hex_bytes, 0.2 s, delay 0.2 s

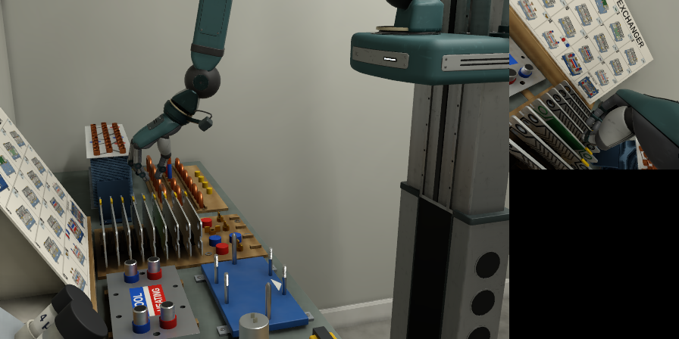R -227 353 1177, -6 98 21, -96 0 -27, 11, tips 15 34 125, 21 60 125, 4 60 125. Base. Camera 526, 0 28 96, 100 0 0

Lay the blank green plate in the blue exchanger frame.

7F4816807800800800E37800800800800800800800800800800800800
